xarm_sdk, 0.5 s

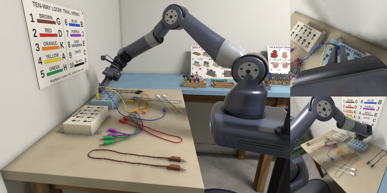R 726 -5 89, 36 58 -73, 84 -54 -1, 11. Base. Camera 193 771 349, 33 -89 -32, -94 -35 -1
arm.set_servo_cartesian([726.5, -4.5, 89.0, -179.2, -43.4, 57.1])
arm.set_gripper_position(84)
base.move(0.0, 0.0, 0.0)

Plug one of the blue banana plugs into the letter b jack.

arm.set_servo_cartesian([726.3, -3.4, 76.4, -179.1, -43.6, 56.9])
arm.set_gripper_position(0)
base.move(-0.1, 0.0, 0.0)
